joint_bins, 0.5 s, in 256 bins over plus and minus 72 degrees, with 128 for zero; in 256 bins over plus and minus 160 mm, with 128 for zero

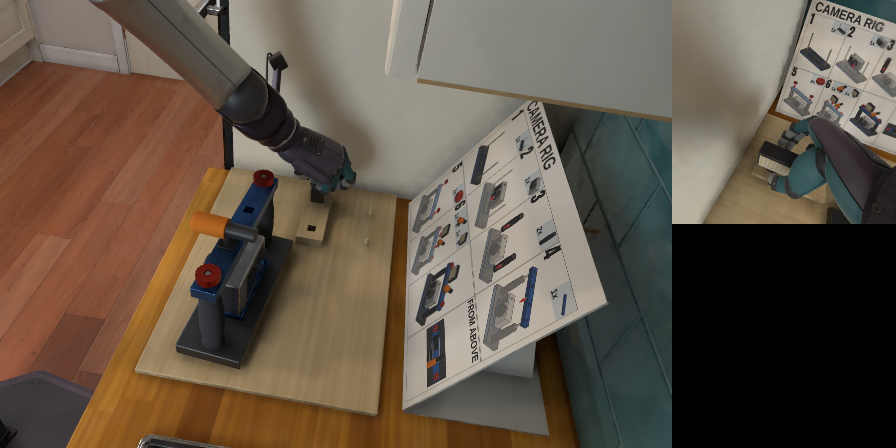R joints -24 61 22 86 57 -16 -36, 544 431 78, -7 37 -93, 98 18 -1, 44, tips 15 17 125, 24 76 126, 6 77 126, -10 40 66, -21 39 59. Torso joints 864. Camera 753 -267 643, -18 72 -68, 94 33 10

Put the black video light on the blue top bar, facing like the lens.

128 128 128 128 128 128 128 94 128 134 128 128 122 128 128 122 128 128 128 128 128 128 128 128
